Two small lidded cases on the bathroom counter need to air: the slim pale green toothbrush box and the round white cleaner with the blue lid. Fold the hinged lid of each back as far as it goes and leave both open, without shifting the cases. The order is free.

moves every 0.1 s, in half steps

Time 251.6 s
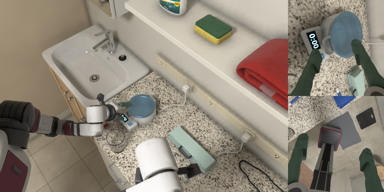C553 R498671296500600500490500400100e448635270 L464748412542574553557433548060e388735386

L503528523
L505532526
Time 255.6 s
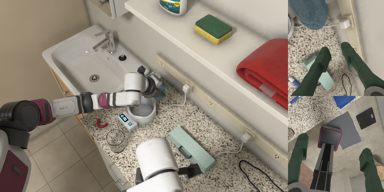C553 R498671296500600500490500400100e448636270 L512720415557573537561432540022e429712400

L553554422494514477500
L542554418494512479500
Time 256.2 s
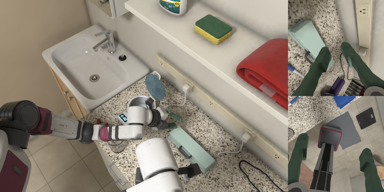C553 R498671297500600500490500400100e448635270 L521734384572565524555426539022e428728373

L490532401493506495500
L489546412494506489500
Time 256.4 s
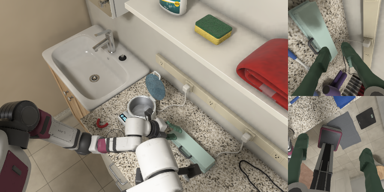C553 R498671296500600500490500400100e448635270 L520738373574564521553425540022e427731363

L491560433498508484500
L492564455499510480500
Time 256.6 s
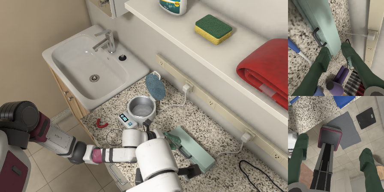C553 R498671296500600500490500400100e448635270 L519745366579559518550422538022e421735355

L492554473501508482500
L490538485500506487500
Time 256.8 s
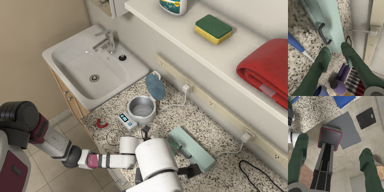C553 R498671296500600500490500400100e448635270 L518751364583554516546419537022e415737352

L494520492501504494500
hold
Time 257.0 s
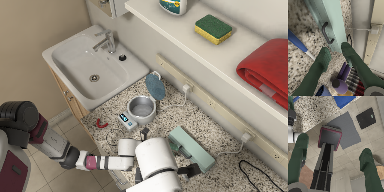C553 R498671297500600500490500400100e448635270 L517752363584553516545418536022e413738351

hold
hold
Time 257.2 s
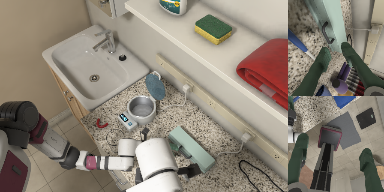C553 R498671296500600500490500400100e448635270 L517752363584553516545418536022e412738351

L505516503
L515534506
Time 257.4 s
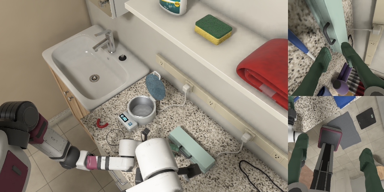C553 R498671296500600500490500400100e448635270 L518755364583553516545418536022e413738352

L523542507499498498500
L526542507
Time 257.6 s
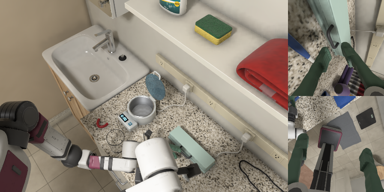C553 R498671297500600500490500400100e448635270 L521760365584552516544418537022e414737353

L528538506
L528530506500500500490
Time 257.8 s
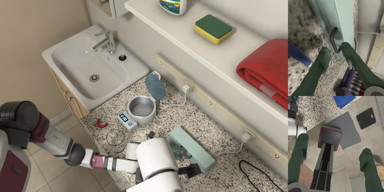C553 R498671297500600500490500400100e448635270 L524764365584552516544418537022e417736354

L525522506
L519512505
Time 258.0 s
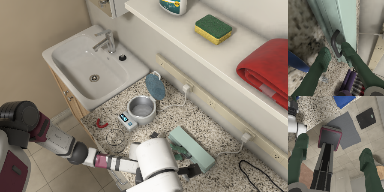C553 R498671296500600500490500400100e448635270 L527766366584552516544418537022e420735355

L512492506503500498500
L508474504505500496500
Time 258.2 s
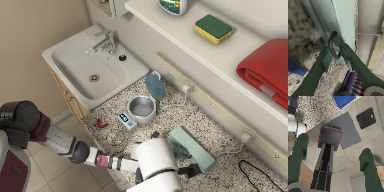C553 R498671297500600500490500400100e448635270 L528764367584551517543417536013e421734355

L508462507505500493500
L511458511508500491500
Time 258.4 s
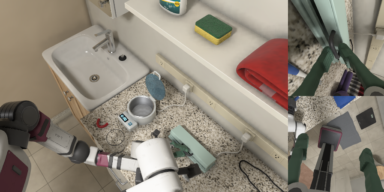C553 R498671296500600500490500400100e448635270 L529760367586549518541415534012e422734356

L516462513510500490500
L520464515507500489500
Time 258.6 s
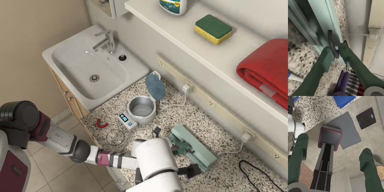C553 R498671296500600500490500400100e448635270 L531756369587545519538413531012e422734356

L519470518505500491500
L518478516507500492500
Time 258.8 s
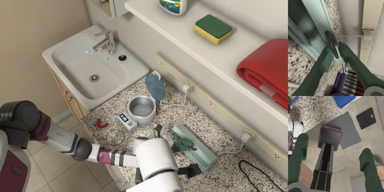C553 R498671296500600500490500400100e448635270 L533753371589541520535411529012e424733358

L509488508
hold
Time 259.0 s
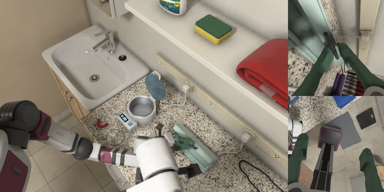C553 R498671297500600500490500400100e448635270 L534752372589540521534410528012e425733358

L500498500
L500500500500500500495
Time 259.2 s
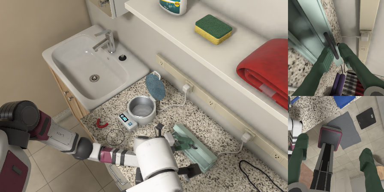C553 R498671296500600500490500400100e448635270 L534752372589540521534410528012e425733358

hold
hold
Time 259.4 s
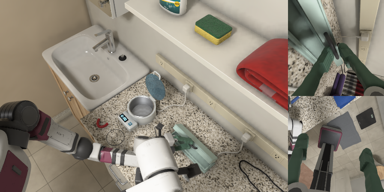C553 R498671296500600500490500400100e448635270 L534752372589540521534410528009e425733359

hold
hold
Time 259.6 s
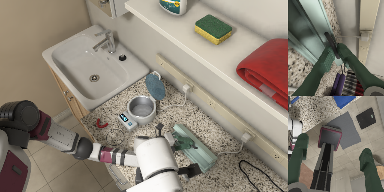C553 R498671297500600500490500400100e448635270 L534752372589540521534410528007e425733359

hold
L502496503495500504500
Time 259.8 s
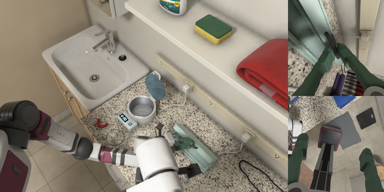C553 R498671297500600500490500400100e448635270 L534752372589541521534410528007e425733359

L505494506492500509500
L509492508487500516500
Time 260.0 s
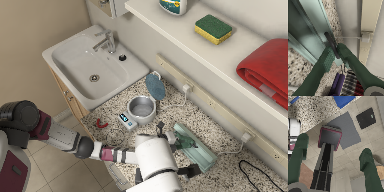C553 R498671296500600500490500400100e448635270 L535751372587545519538413532007e426732359

L513490510483500521500
L516490513481500525500
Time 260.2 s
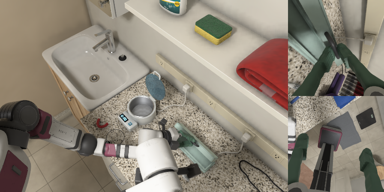C553 R498671296500600500490500400100e448635270 L537750374583554516546419538007e430730361

L516492513480500526500
L516494513478500527500
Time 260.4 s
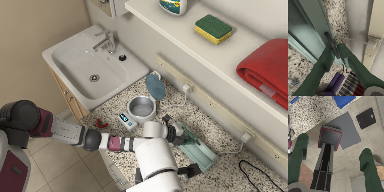C553 R498671297500600500490500400100e448635270 L538749375577563511554428544007e435726364

L518496514477500526497
L520498515479500525506
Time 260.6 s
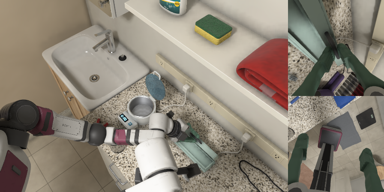C553 R498671296500600500490500400100e448635270 L540749377570572505560438550007e441720367

L517500515480500523500
L517504515482500522500
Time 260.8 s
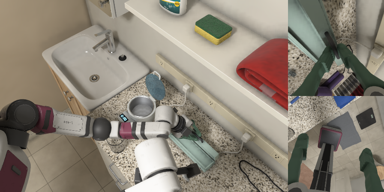C553 R497671296500600500490500400100e448635270 L542749378563578499566448554007e446714369

L517506515486500518500
L520508515495498507500
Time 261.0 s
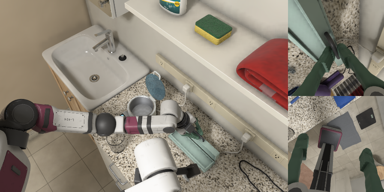C553 R497671296500600500490500400100e448635270 L544749380558581495569454556007e451707370

L521510517503498495500
L520512515510500487500
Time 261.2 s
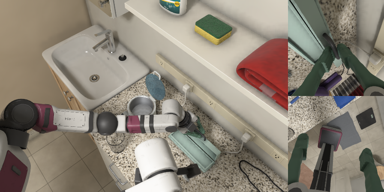C553 R498671296500600500490500400100e448636270 L546749382561579497567450555007e453705370

L517512515513500484500
L513512510513500487500
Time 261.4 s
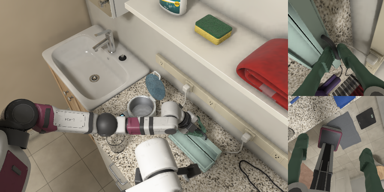C553 R498671296500600500490500400100e448636270 L548750383566575501564444553007e452706369

L509510508508500491500
L505510503505500496500
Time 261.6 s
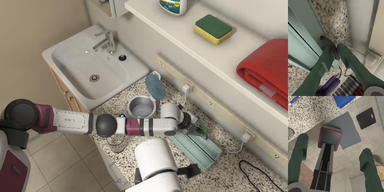C553 R497671296500600500490500400100e448635270 L549750384568573502562441551007e452706369

hold
hold
L501500502
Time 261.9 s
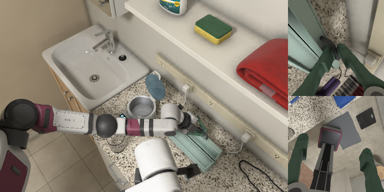C553 R497671296500600500490500400100e448635270 L549750384568573503562440551007e452706368

hold
hold
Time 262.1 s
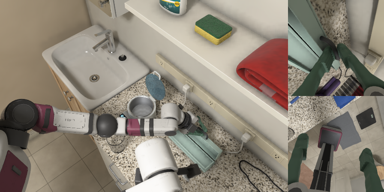C553 R498671296500600500490500400100e448635270 L549750384567574503563441551007e452706368

hold
hold
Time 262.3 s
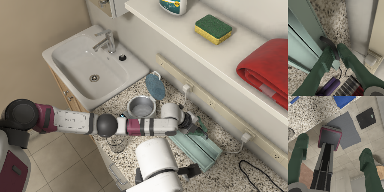C553 R498671296500600500490500400100e448635270 L549750384567574503563441551007e452706368

Re497492502 L500498500
hold
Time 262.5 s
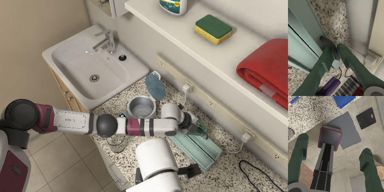C553 R498671296500600500490500400100e447635270 L549750384567574503563441551007e452706368

hold
hold
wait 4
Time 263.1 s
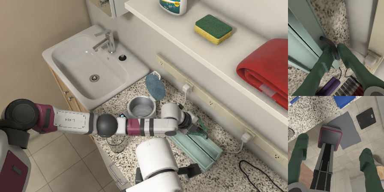C553 R498671297500600500490500400100e447634270 L549750384568574503562441551007e452706368

L500500500500500500511
hold
hold
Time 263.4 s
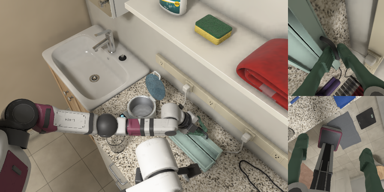C553 R498671296500600500490500400100e447635270 L549750384568574503562441551008e452706368

hold
hold
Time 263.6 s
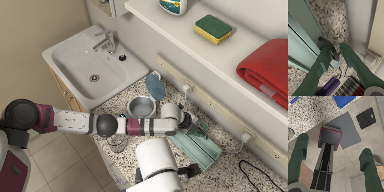C553 R498671296500600500490500400100e447635270 L549750384568574503562441551018e452706368

hold
L497500500
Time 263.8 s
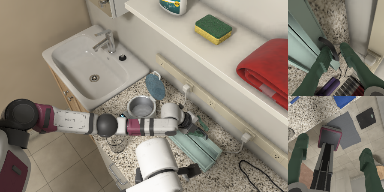C553 R498671297500600500490500400100e447635270 L549750384568574503562441551018e452706368

L489492499
L478482497500498500540
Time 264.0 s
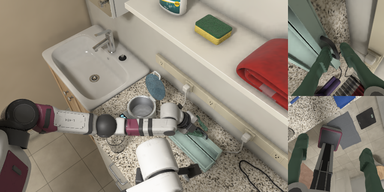C553 R498671296500600500490500400100e447635270 L548749384567574503562441551018e451708369

L468466495499498498540
L457454491499500498540
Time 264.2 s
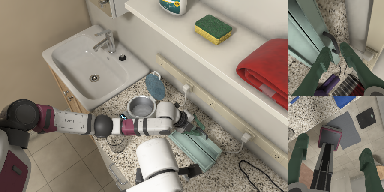C553 R498671296500600500490500400100e447635270 L544745383568573503562441552018e447712371

L445448482500502500540
L436448474500502500540
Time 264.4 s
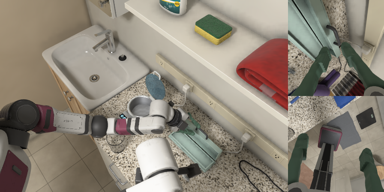C553 R498671297500600500490500400100e447635270 L537739381568573503562440551026e443716373

L435452470500500500540
L440458469501500502540
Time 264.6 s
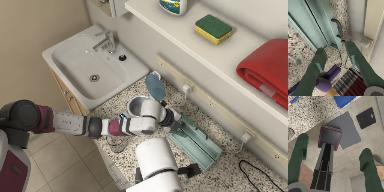C553 R498671297500600500490500400100e447635270 L530734378568573504561440551043e438720374

L453468473500500503540
L467478480498500501540
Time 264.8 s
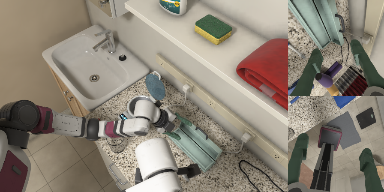C553 R498671296500600500490500400100e447635270 L525730375568573504562440551061e436722374

L481488489498500501540
L495496497500500500535
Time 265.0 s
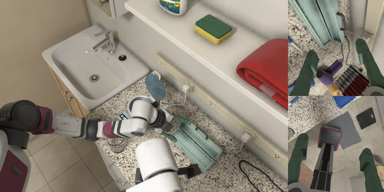C553 R498671296500600500490500400100e447635270 L523729374568573504562440551079e435723373

hold
hold
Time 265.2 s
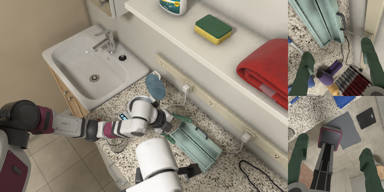C553 R498671297500600500490500400100e447635270 L524730374568573504562440551097e435723373

hold
hold
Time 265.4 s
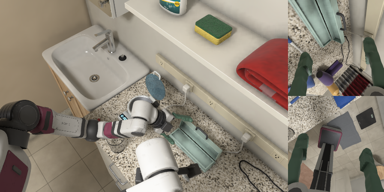C553 R498671296500600500490500400100e447635270 L524730374568573504562440551100e435723373

hold
hold
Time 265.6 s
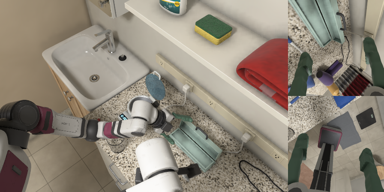C553 R498671296500600500490500400100e447635270 L524730374568573504562440551100e435723373

hold
hold
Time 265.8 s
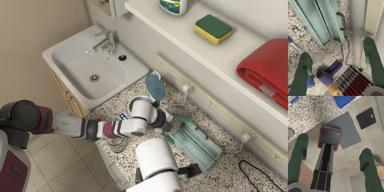C553 R498671297500600500490500400100e447635270 L524730374568573504562440551100e435723373

hold
L499500498
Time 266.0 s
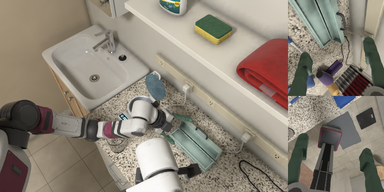C553 R498671297500600500490500400100e447635270 L524730374568573504562440551100e435723373

done
